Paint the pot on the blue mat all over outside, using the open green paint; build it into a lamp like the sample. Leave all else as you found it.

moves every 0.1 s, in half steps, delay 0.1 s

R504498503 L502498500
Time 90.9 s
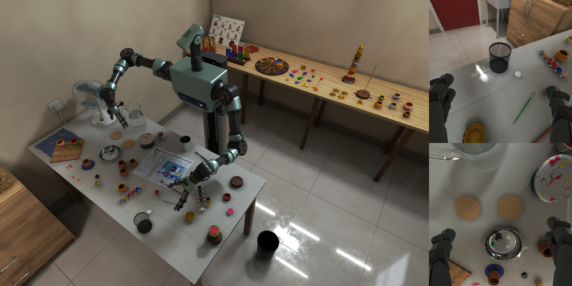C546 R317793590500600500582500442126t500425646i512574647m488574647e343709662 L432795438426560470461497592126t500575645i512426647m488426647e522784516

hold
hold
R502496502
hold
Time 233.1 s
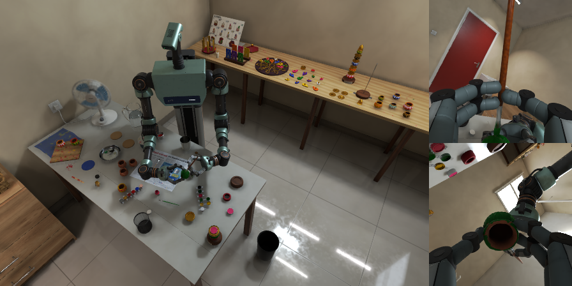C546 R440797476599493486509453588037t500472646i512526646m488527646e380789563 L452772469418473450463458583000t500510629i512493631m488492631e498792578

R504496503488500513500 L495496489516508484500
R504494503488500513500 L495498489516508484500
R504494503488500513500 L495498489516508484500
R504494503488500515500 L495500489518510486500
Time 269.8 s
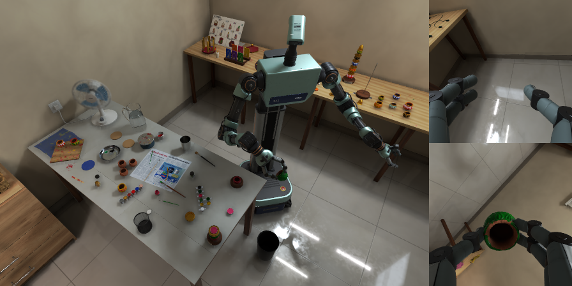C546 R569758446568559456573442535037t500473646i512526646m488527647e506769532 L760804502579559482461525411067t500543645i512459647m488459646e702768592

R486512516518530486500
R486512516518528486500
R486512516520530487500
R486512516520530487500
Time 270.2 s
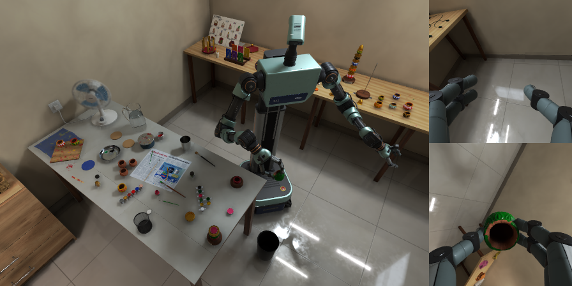C546 R566761449563559450572431509037t500473646i512526646m488527647e501770538 L760804502579559482461525411067t500543645i512459647m488459646e702768592

R483514518520528485500
R483514518520528485500
R483514518520528487500
R483514518520528487500
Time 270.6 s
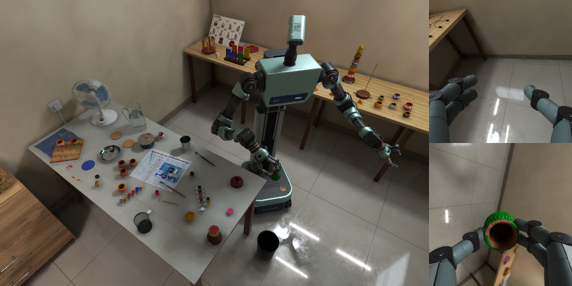C546 R563764452559560446563424483037t500473646i512526646m488527647e496769544 L760804502579559482461525411067t500543645i512459647m488459646e702768592

R483516520520528485500
R483516520520528485500
R483516520520528485500
R481516520520530485500
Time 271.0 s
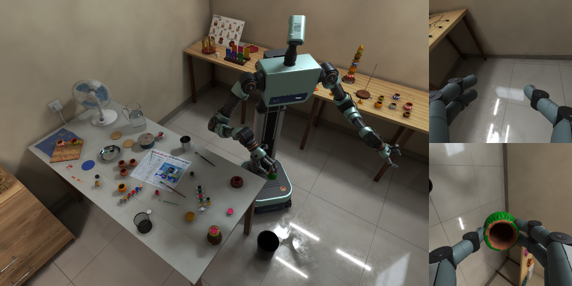C546 R560767455554562444551422463037t500473646i512526646m488527647e491768549 L760804502579559482461525411067t500543645i512459647m488459646e702768592

R481516522520530487500
R483514520518526486500
R490508513511516491500
R495502505
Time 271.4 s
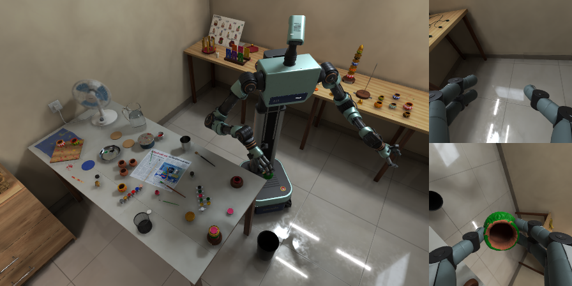C546 R556771459549565442532425442037t500473646i512526646m488527647e486765554 L760803502579559482461525411067t500543645i512459647m488459646e702768592

hold
hold
hold
R492506511509512493500
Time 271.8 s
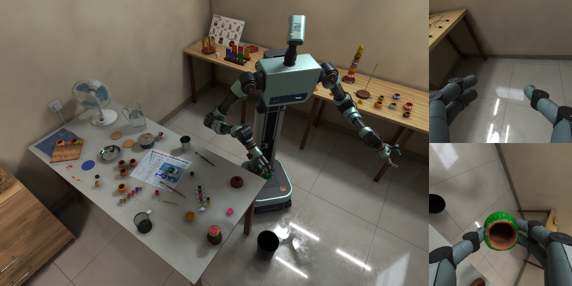C546 R555772460548566442527426438037t500473646i512526646m488527647e486765554 L760804502579559482461525411067t500543645i512459647m488459646e702768592

R483514518518524488500
R481518522520528487500
R481518522520528487500
R481518522520530487500
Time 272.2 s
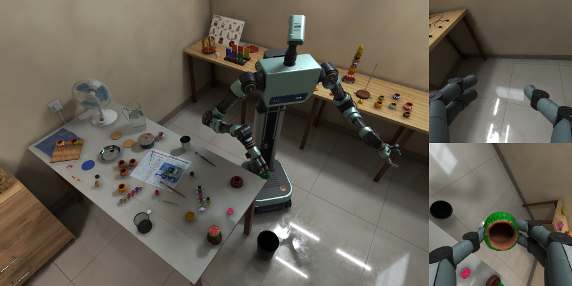C546 R553775463544569442513431428037t500473646i512526646m488527647e482762556 L760803502579559482461525411067t500543645i512459647m488459646e702768592

R481518522520530487500
R481518524520530487500
R479518523520530489500
R479520523522530489500
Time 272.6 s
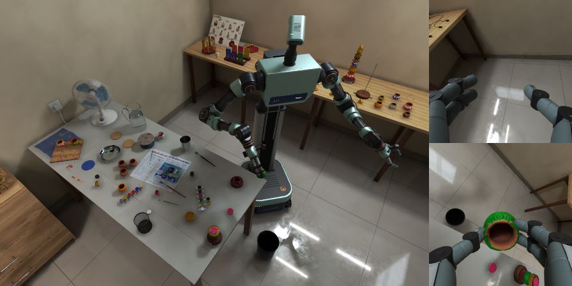C546 R549779467539573443489443419037t500473646i512526646m488527647e477758559 L760804502579559482461525411067t500543645i512459647m488459646e702768592

R481520524522530489500
R481520524520530489500
R481518524520530489500
R481518522519530491500
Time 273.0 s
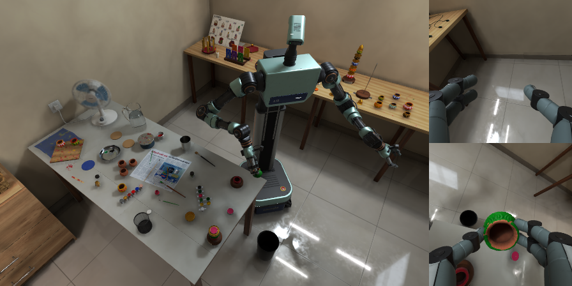C546 R545784472533578447466457416037t500473646i512526646m488527647e473753561 L760804502579559482461525411067t500543645i512459647m488459646e702768592

R479520523519530491500
R481520524519530491500
R481520524521532493500
R481520524521532493500
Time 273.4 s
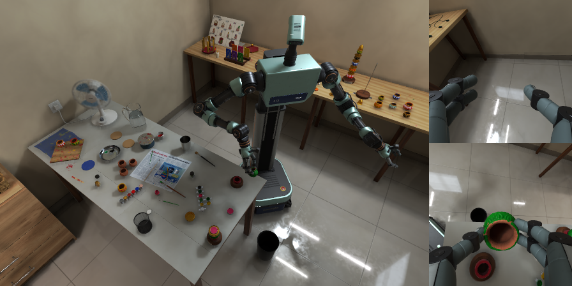C546 R540789476528583452445473421037t500473646i512526646m488527647e470749562 L760803502579559482461525411067t500543645i512459647m488459646e702768592

R479520523519530492500
R479520523519530494500
R481520524519532494500
R481520524519532494500
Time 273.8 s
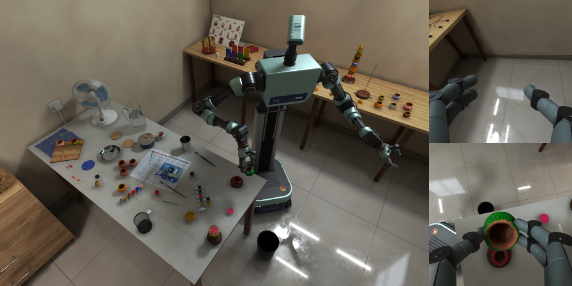C546 R536794481522589459427487433037t500473646i512526646m488527647e469747563 L760803502579559482461525411067t500543645i512459647m488459646e702768592

R480520526519532496500
R481520524519532496500
R481520524519534496500
R478520525520534499500
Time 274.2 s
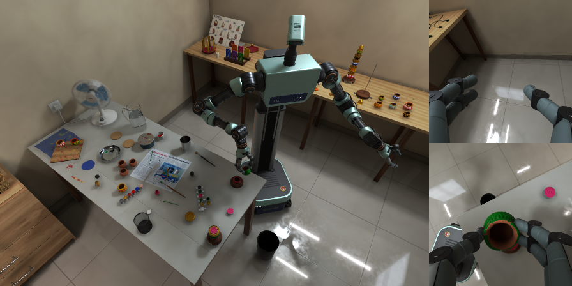C546 R532799486516593467412498452037t500473646i512526646m488527647e469747564 L760803502579559482461525411067t500543645i512459647m488459646e702768592

R478520525520532499500
R481520524518532500500
R481520524518532500500
R483518524516534502500
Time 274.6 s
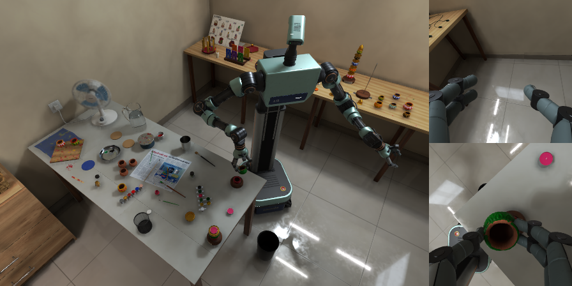C546 R528803491511597477404504472037t500473646i512526646m488527647e471749565 L760803502579559482461525411067t500543645i512459647m488459646e702768592

R481518524516534502500
R480520526518534502500i500489497m500487496
R480520526518532504500
R483518524516532504500
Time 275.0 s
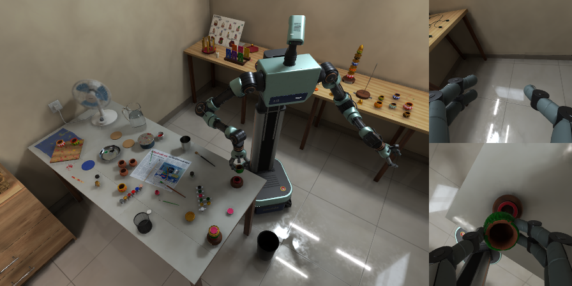C546 R524808497505599489400505501037t500473646i512526646m488527647e473753567 L760803502579559482461525411067t500543645i512459647m488459646e702768592

R485516520516530504500
R488512517512522504500
R492508511506514503500
R495502507
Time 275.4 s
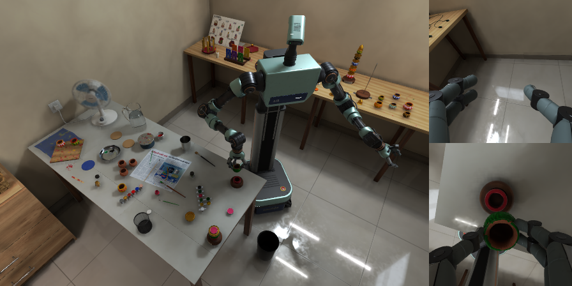C546 R520812501501600499403501522037t500473646i512526646m488527647e476757568 L760803502579559482461525411067t500543645i512459647m488459646e702768592

hold
hold
hold
R501504490502500502500
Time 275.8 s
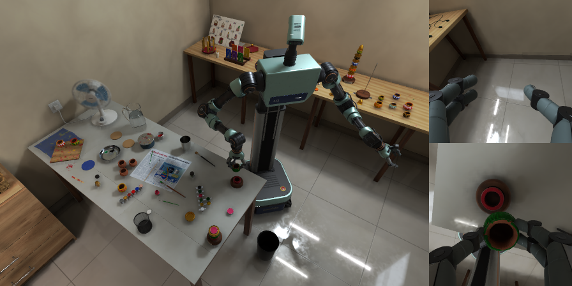C546 R520813502500600500403500525037t500473646i512526646m488527647e476756568 L760803502579559482461525411067t500543645i512459647m488459646e702768592

R503510478504500503500
R505520462508500503500
R509528451509500505500
R510532459509500505500
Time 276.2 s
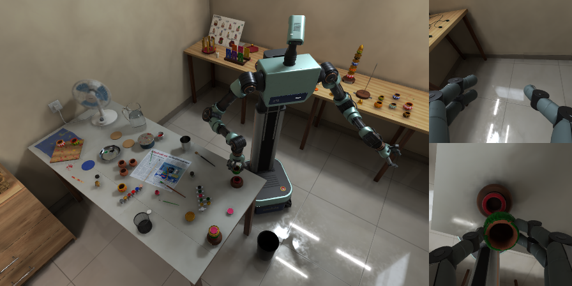C546 R520815497499600503403498525037t500473646i512526646m488527647e486766566 L760803502579559482461525411067t500543645i512459647m488459646e702768592

R507532477
R501528494502500502500
R498518500
R498510502
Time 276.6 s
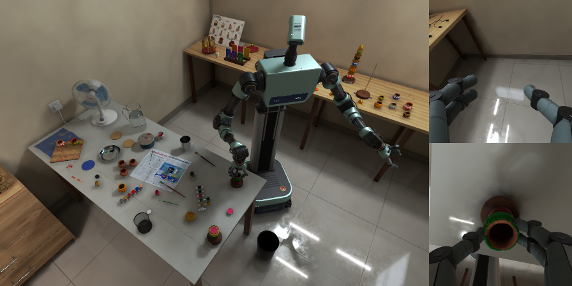C546 R522822491496600508403494525037t500473646i512526646m488527647e499775561 L760804502579559482461525411067t500543645i512459647m488459646e702768592

R498506502
hold
hold
hold
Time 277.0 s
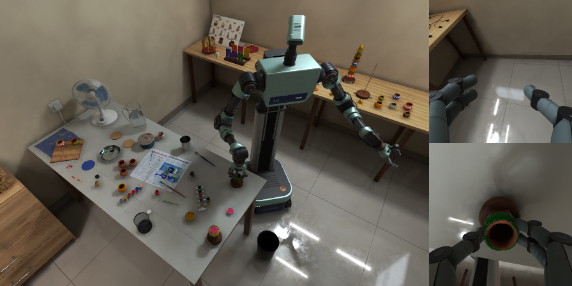C546 R521824491496600508403494525037t500473646i512526646m488527647e500775562 L760803502579559482461525411067t500543645i512459647m488459646e702768592

hold
hold
R498500500
R498502500
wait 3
Rt500507498i500494498m500493498
Rt500499500i500499500m500499500
Rt500498500i500502500m500502500
Rt500497500i500503500m500503500
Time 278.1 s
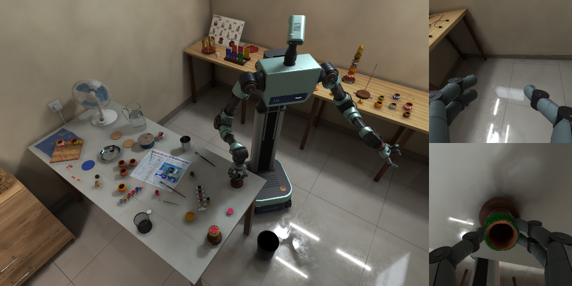C546 R521824491496600507403494525038t500472646i512527646m488527647e500775562 L760804502579559482461525411067t500543645i512459647m488459646e702768592

Rt500497500i500504500m500504500
Rt500492500i500508500m500508500
Rt500486500i500512500m500512500
Rt500489500m500510500
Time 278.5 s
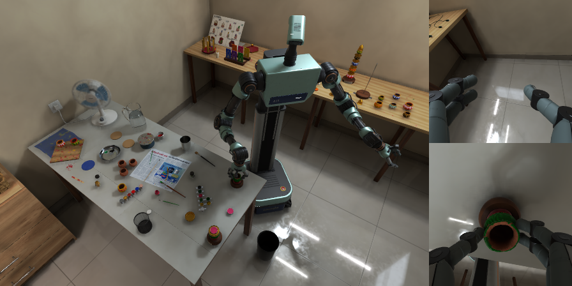C546 R521824491496600508403494525046t500468646i512531646m488532647e500775562 L760804502579559482461525411067t500543645i512459647m488459646e702768592

Rt500494500m500506500
hold
hold
hold
hold
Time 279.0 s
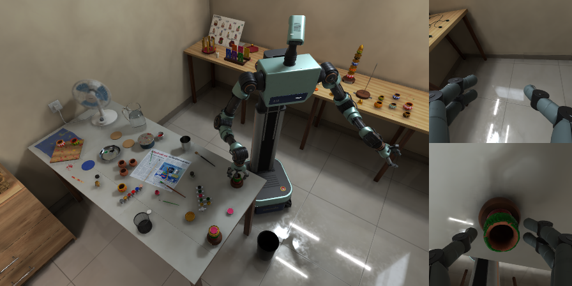C546 R521824491496600508403494525066t500458646i512541646m488541647e500775562 L760804502579559482461525411067t500543645i512459647m488459646e702768592

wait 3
R500492502
R500480502
R498462502
R496444499
R482446485493502505500
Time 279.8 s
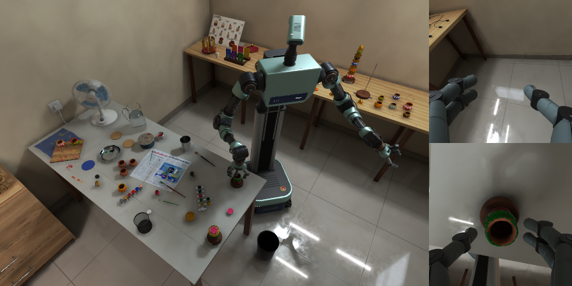C546 R521820491496600507403494525066t500458646i512541646m488541647e498774561 L760804502579559482461525411067t500543645i512459647m488459646e702768592

R457466460484506512500
R439488443479510517500
R432496438477510521500
R430500436475508521500
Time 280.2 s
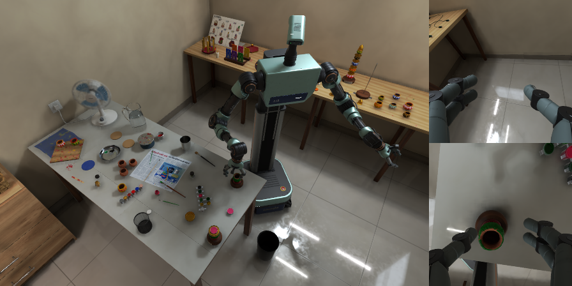C546 R513813483488599498405489530066t500458646i512541646m488541647e492770557 L760804502579559482461525411067t500543645i512459647m488459646e702768592

R430500436473508521500
R430502438473510521500
R428506438473510521500
R428510438471508518500
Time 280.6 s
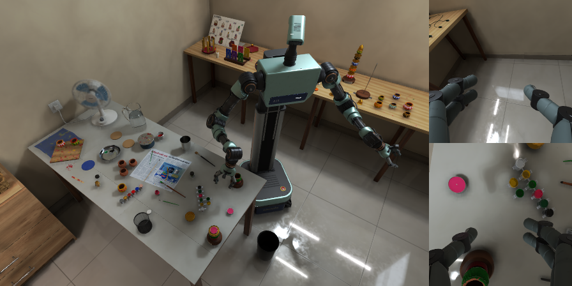C546 R497813469472594482410481539066t500458646i512541646m488541647e489768554 L760803502579559482461525411067t500543645i512459647m488459646e702768592

R428512438471508518500
R427516440472508516500
R427518440472508516500
R427520440472508514500
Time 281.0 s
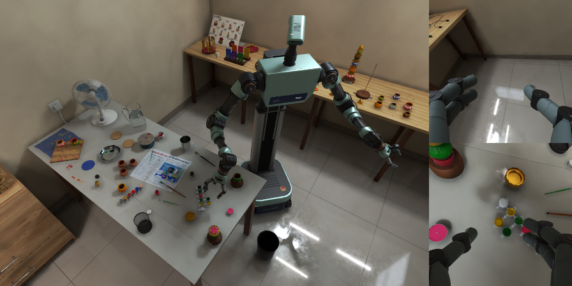C546 R481816455459585466415478549066t500458646i512541646m488541647e489767552 L760803502579559482461525411067t500543645i512459647m488459646e702768592

R429522440470506514500
R429526442470506514500
R429528442470508514500
R435526445472508512500
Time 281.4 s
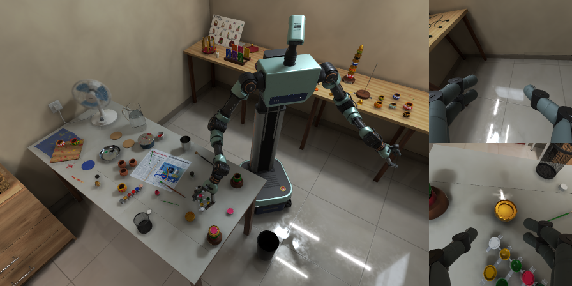C546 R465820441448571453421480557066t500458646i512541646m488541647e492768548 L760803502579559482461525411067t500543645i512459647m488459646e702768592

R442524452474508511500
R462518467483504508500
R484510486492502503500
R498500500
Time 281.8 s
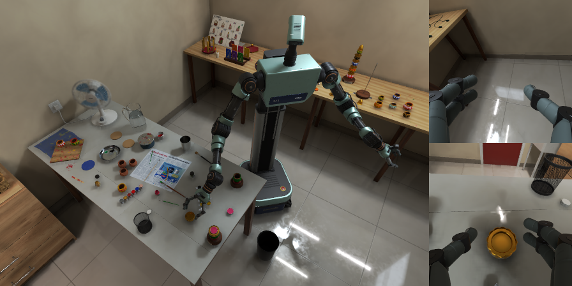C546 R453825431440558445425484564066t500458646i512541646m488541647e498769539 L760803502579559482461525411067t500543645i512459647m488459646e702768592

hold
hold
hold
R496516503t500497500i500503500m500503500
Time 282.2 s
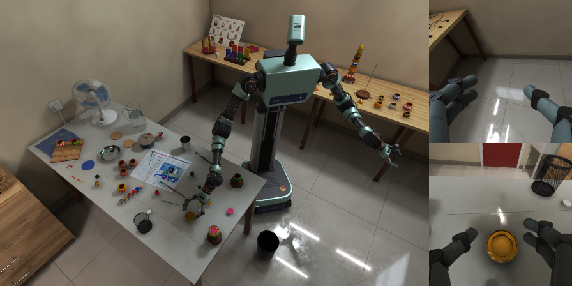C546 R452825430440557444425485565066t500458646i512541646m488541647e498769538 L760803502579559482461525411067t500543645i512459647m488459646e702768592

R493534507
R493542507
R497540504
R500528502
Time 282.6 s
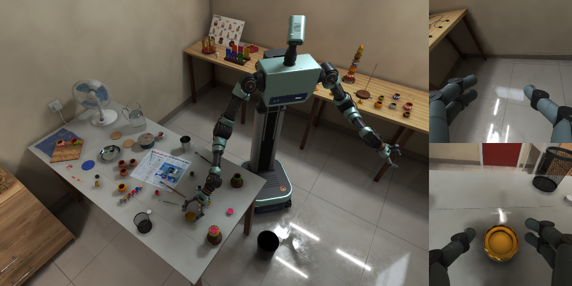C546 R451831431440558444425485565070t500455646i512543646m488543647e500769537 L760803502579559482461525411067t500543645i512459647m488459646e702768592

R502518502
R500508502
hold
hold
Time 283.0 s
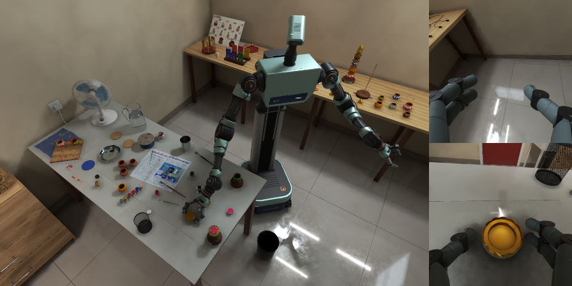C546 R451836431440558444425485565071t500455646i512543646m488543647e503769534 L760803502579559482461525411067t500543645i512459647m488459646e702768592

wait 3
R499496504
hold
R500496502
hold
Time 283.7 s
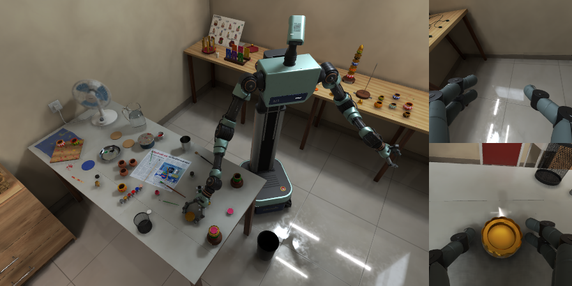C546 R451836431440558444425485565071t500455646i512543646m488543647e502769534 L760803502579559482461525411067t500543645i512459647m488459646e702768592

hold
Rt500504500i500496500m500496500
Rt500512500i500488500m500488500
Ri500488500
Rt500501500i500499500m500499500
Rt500504499i500497500m500497499
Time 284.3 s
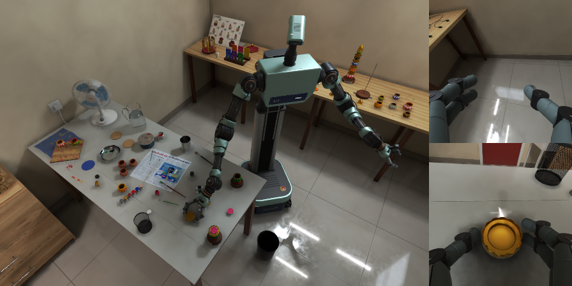C546 R451836431440558444425485565055t500463646i512535646m488536647e502769534 L760803502579559482461525411067t500543645i512459647m488459646e702768592

Rt500508498i500495499m500494499
Rt500516497i500488498m500487498
hold
Ri500492499m500486498
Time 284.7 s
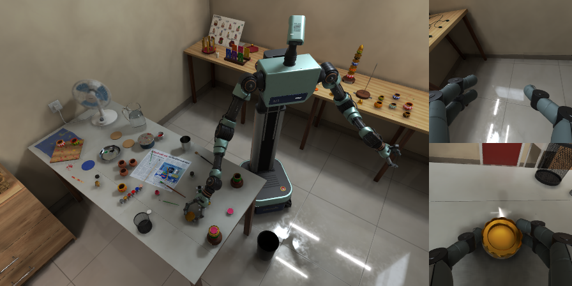C546 R451836431440558444425485565048t500467645i512530646m488535646e502769534 L760803502579559482461525411067t500543645i512459647m488459646e702768592

Rt500512498i500495500m500484498
Rt500510498m500486498
Rt500508498i500500501m500487498
Rt500505499i500503501m500488498
R500490502t500503500i500505501m500490499
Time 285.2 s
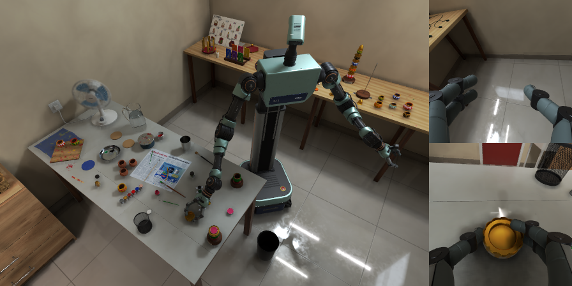C546 R451836431440558444425485565043t500469645i512522645m488536647e502769534 L760803502579559482461525411067t500543645i512459647m488459646e702768592

R500480502t500502500i500505501m500491499
R498460502m500492499
R503444504
R522440515494498503500t500505499m500491499
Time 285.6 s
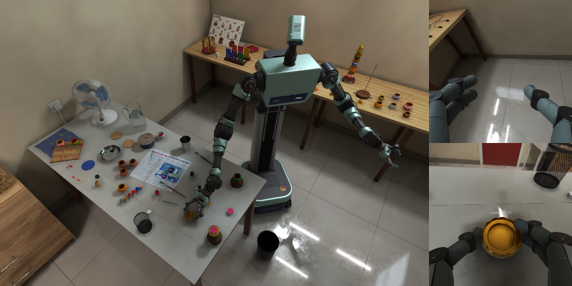C546 R451832431440558444425485565047t500467646i512527646m488535647e500769537 L760803502579559482461525411067t500543645i512459647m488459646e702768592

R544444530489496509500t500507498i500499499m500490498
R563450545484494512500
R574450550482492514500
R576452553482492516500t500507499i500499500m500490498
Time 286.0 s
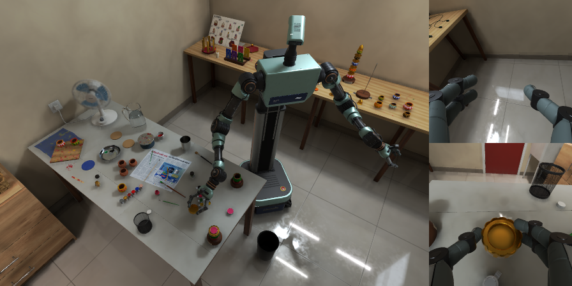C546 R459820436439550439424485564046t500467645i512526646m488535647e496771549 L760803502579559482461525411067t500543645i512459647m488459646e702768592

R574450552482492514500t500508499i500498500m500489498
R568448549486492512500t500509499m500488498
R568446551488490513500
R566446553490488511500t500508498m500490498
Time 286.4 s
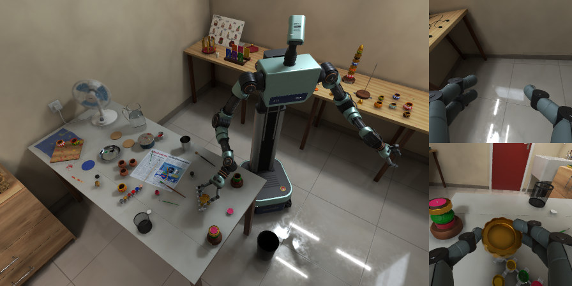C546 R475810447439537430422485561045t500467645i512525645m488535647e498774565 L760803502579559482461525411067t500543645i512459647m488459646e702768592

R563446557495488509500t500506498i500501500
R560448561497488508500t500505499i500502501m500492499
R560454565499486506500i500503501
R559462569503482504500i500501500m500490498
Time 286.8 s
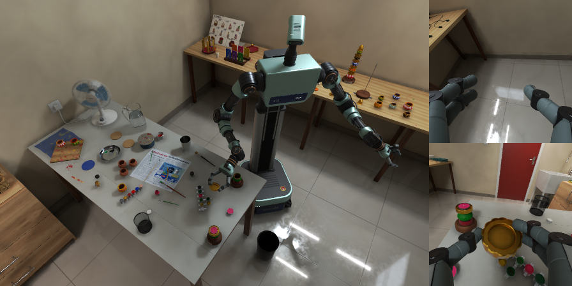C546 R490798459443529423418482554045t500467645i512525646m488535647e499774579 L760803502579559482461525411067t500543645i512459647m488459646e702768592

R561474575508482501500t500507499
R558490580510480497500
R556504580513480496500t500508499i500499500m500489499
R552518582515480494500
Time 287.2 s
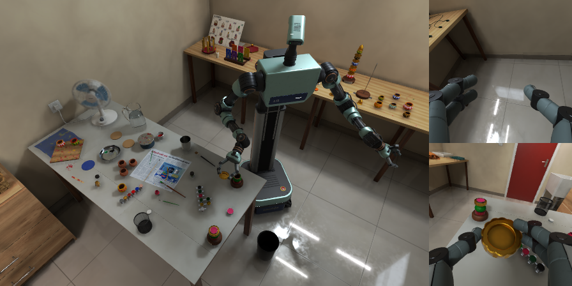C546 R503793474453533418412479542046t500467645i512526646m488534647e501770596 L760804502579559482461525411067t500543645i512459647m488459646e702768592

R548530579515482492500
R546538577515482492500m500490498
R544544577515480492500t500506499i500501500m500491498
R542548576517480490500t500505499i500502500m500492498
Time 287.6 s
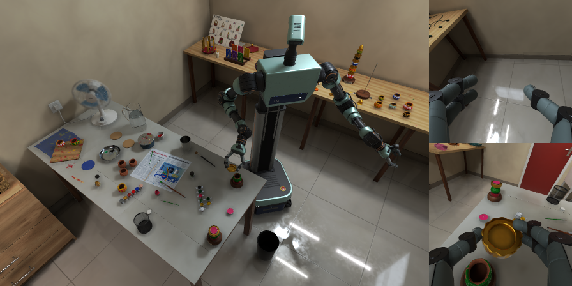C546 R515799491467544417406479527045t500467646i512525646m488535647e508762614 L760804502579559482461525411067t500543645i512459647m488459646e702768591

R539548572515482490500t500504499
R532542561513486492500m500492499
R524534546511490493500t500506499i500499500m500490499
R513516524t500509498i500498499m500489498
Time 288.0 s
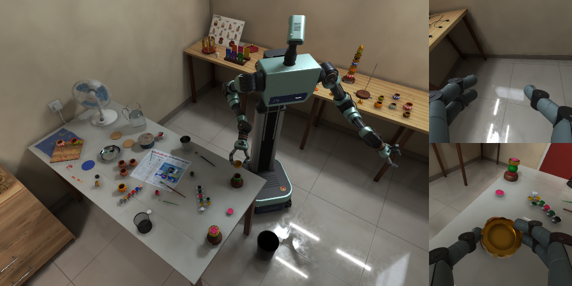C546 R524809506480555419402483513047t500467646i512527646m488535647e515753627 L760803502579559482461525411067t500543645i512459647m488459646e702768591

Rt500510498i500497499m500488498
R498500500500498498500
Rt500509498i500499500
R498500502500500500500m500490498
